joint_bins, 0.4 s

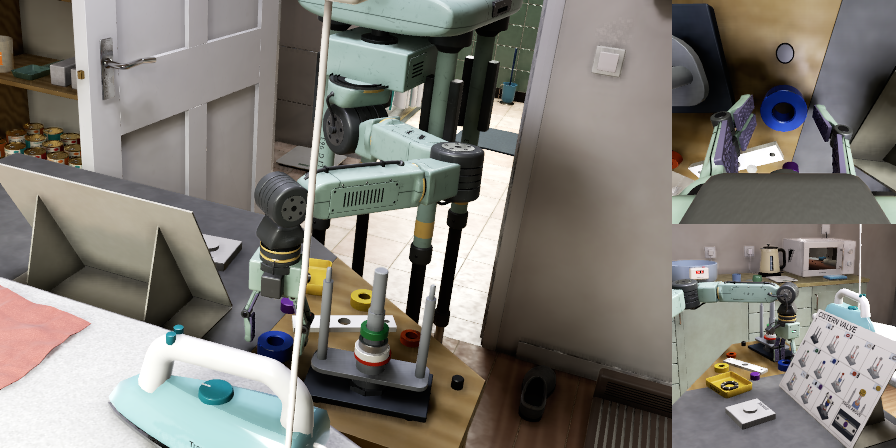R joints -63 96 88 92 -96 -92 -47, 750 156 33, 0 0 -100, 30 -95 0, 75. Torso joints 585. Camera 1670 732 760, -80 -42 -43, -50 86 8

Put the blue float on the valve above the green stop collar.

128 125 130 129 131 130 128 159 128
